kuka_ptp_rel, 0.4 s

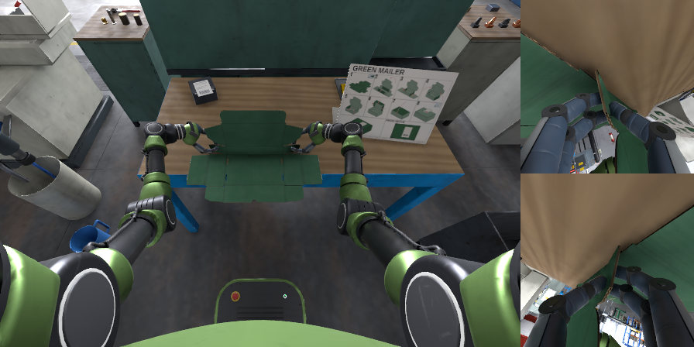R joints 12 31 59 73 -72 130, 690 -147 872, -2 70 -72, -78 -46 -42, 0, tips 0 -8 142, 12 14 146, -12 3 144. L joints 16 33 56 74 -75 128, 687 194 872, -2 -70 -72, 79 -45 42, 0, tips 0 10 143, 12 -11 146, -12 -1 144. Torso joints 606. Base. Head 0 58. Camera 104 0 1597, 53 0 -85, 0 -100 0

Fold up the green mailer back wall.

R: PTP_REL {A1 -1.17, A2 -4.96, A3 9.64, A4 -0.21, A5 -3.85, A6 -16.72}
R: SET_thumb({thumb_x 0.0, thumb_y 2.7, thumb_z -1.2})
R: SET_index({index_x 0.0, index_y -2.3, index_z -1.3})
R: SET_middle({middle_x 0.0, middle_y -2.2, middle_z -0.9})
L: PTP_REL {A1 -1.04, A2 -5.28, A3 10.45, A4 -0.22, A5 -4.15, A6 -16.34}
